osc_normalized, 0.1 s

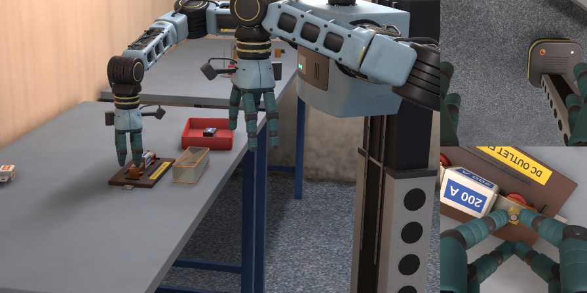R 522 -147 902, 0 0 -100, -2 100 0, 8, tips 18 -12 130, 19 12 131, -19 6 129, -19 -6 129. L 362 360 1106, 0 0 -100, 0 -100 0, 112, tips 19 66 131, 19 -66 131, -19 -66 131, -19 66 131. Base. Camera 713 1545 1466, -23 -93 -30, -97 24 0

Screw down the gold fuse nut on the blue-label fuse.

[-0.002, 0.009, 0.000, 0.000, 0.000, 0.147, 1.00, 0.000, -0.025, 0.009, 0.003, 0.041, 0.016, 0.000, 0.025, 0.012, 0.000, -0.025, 0.013, 0.000, 0.000, 0.000, 0.000, 0.000, 0.000, -1.00, 0.000, 0.000, 0.000, 0.000, 0.000, 0.000, 0.000, 0.000, 0.000, 0.000, 0.000, 0.000, 0.000, 0.000, 0.000]
